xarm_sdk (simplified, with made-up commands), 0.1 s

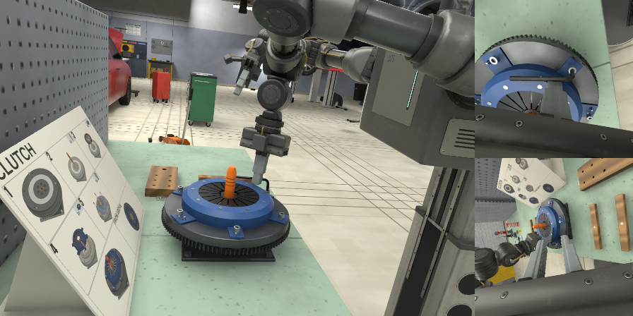R 505 -276 318, 23 78 -58, 16 -62 -77, 24. L 431 29 128, 7 9 -99, -90 44 -3, 0. Base. Camera 499 788 406, -2 -96 -29, -99 -2 12
right.set_servo_cartesian([504.9, -276.1, 318.5, -127.3, -15.8, -4.9])
right.set_gripper_position(184)
left.set_servo_cartesian([431.2, 28.9, 128.4, -178.5, 6.7, -116.0])
left.set_gripper_position(0)
base.move(0.0, 0.0, 0.0)

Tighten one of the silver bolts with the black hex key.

right.set_servo_cartesian([504.9, -275.1, 318.7, -127.4, -15.8, -4.9])
left.set_servo_cartesian([426.7, 3.2, 128.3, -174.1, 2.9, -117.1])
left.set_gripper_position(3)
base.move(0.1, 0.0, 0.0)
